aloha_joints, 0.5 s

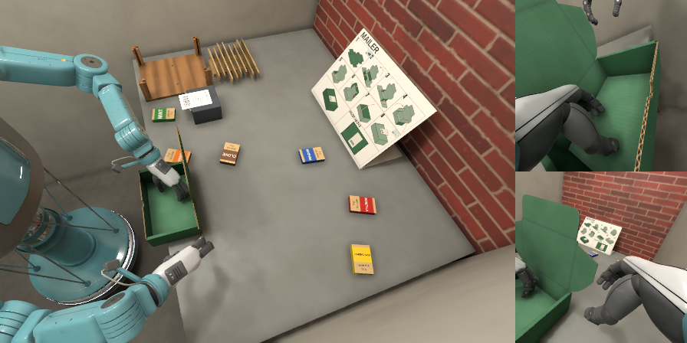R joints 52 25 -7 78 64 -76 -6, 639 -224 928, 1 51 -86, 92 33 21, 49, tips 15 15 124, 21 79 125, 4 79 125. L joints 72 23 -81 89 47 -52 45, 554 -1 798, -7 -15 -99, -87 49 -2, 56, tips 16 -11 124, 21 -81 125, 4 -83 124. Torso joints 244. Base. Camera 757 -407 1617, 10 49 -87, 99 -11 5
[1.263, 0.401, -1.407, 1.552, 0.812, -0.909, 0.783, 0.59, 0.016, -0.011, 0.124, 0.021, -0.081, 0.125, 0.004, -0.083, 0.124, 0.915, 0.433, -0.124, 1.369, 1.111, -1.325, -0.101, 0.52, 0.015, 0.015, 0.124, 0.021, 0.079, 0.125, 0.004, 0.079, 0.125, 0.244, 0.000, 0.000, 0.000]

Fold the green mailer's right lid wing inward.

[1.250, 0.399, -1.416, 1.536, 0.817, -0.901, 0.776, 0.57, 0.016, -0.012, 0.124, 0.021, -0.081, 0.125, 0.004, -0.082, 0.125, 1.066, 0.269, -0.086, 0.982, 1.141, -1.130, -0.162, 0.52, 0.015, 0.015, 0.124, 0.021, 0.079, 0.125, 0.004, 0.079, 0.125, 0.244, 0.000, 0.000, 0.000]
